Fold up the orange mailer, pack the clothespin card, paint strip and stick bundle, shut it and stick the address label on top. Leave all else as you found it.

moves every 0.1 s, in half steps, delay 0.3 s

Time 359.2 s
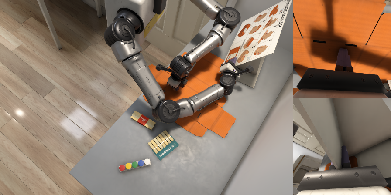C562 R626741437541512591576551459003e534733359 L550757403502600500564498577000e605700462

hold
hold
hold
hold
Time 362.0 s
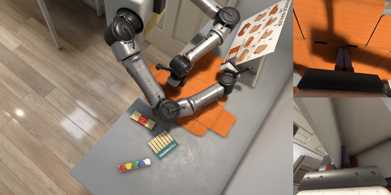C562 R626740438541511591576551459003e534733360 L550757403502600500564499577000e605700462

hold
hold
hold
hold
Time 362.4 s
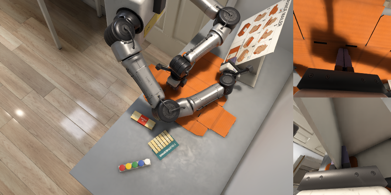C562 R626741438541511591576551459003e534733360 L550757403502600500564499577000e605700462

hold
R500502500
hold
hold
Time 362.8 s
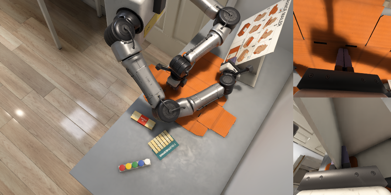C562 R626741438541511591576551460003e534733360 L550757403502600500564499577000e605700462

hold
hold
hold
hold
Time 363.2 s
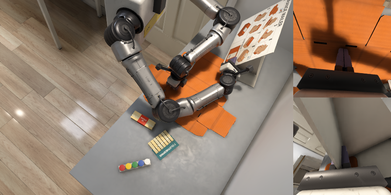C562 R626741438541511591576551460003e534733360 L550757403502600500564499577000e605700462

hold
hold
hold
hold
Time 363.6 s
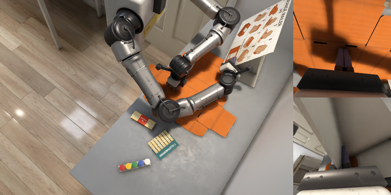C562 R626741438541511591576551459003e534733360 L550757403502600500564499577000e605700462

hold
hold
hold
hold
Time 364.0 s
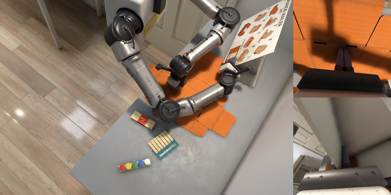C562 R626741438541511591576551460003e534733360 L550757403502600500564499577000e605700462

R500502500498500504500
hold
hold
hold
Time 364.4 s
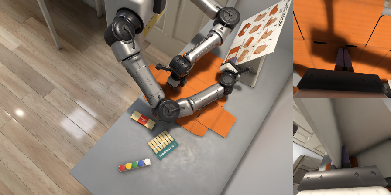C562 R626741438541511591576551459003e534733360 L550757403502600500564498577000e605700462

hold
hold
hold
hold
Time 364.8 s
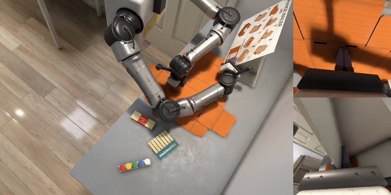C562 R626741438541512590576551459003e534733360 L550757403502600500564499577000e605700462

hold
hold
hold
hold
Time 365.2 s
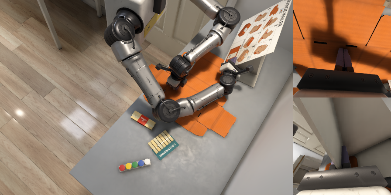C562 R626741438541512591576551459003e534733359 L550757403502600500564499577000e605700462

hold
hold
hold
R498500502
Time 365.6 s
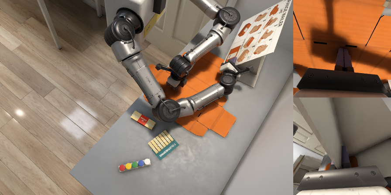C562 R626741438541512590576551459003e534733359 L550757403502600500564499577000e605700462

hold
hold
hold
hold
